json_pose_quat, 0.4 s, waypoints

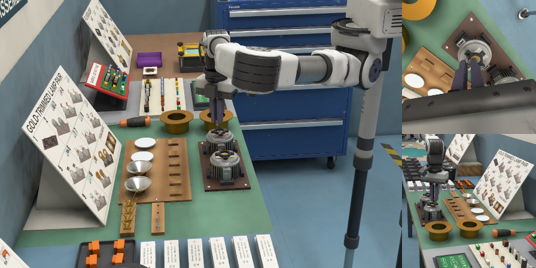R 569 -166 109, 0 0 -100, -82 57 0, 8. Base. Camera 766 1242 741, -10 -90 -43, -99 12 -2
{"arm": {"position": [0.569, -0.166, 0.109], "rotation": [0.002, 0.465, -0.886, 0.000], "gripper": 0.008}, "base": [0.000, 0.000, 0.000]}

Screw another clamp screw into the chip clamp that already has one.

{"arm": {"position": [0.564, -0.173, 0.109], "rotation": [0.001, 0.589, -0.808, -0.001], "gripper": 0.000}}
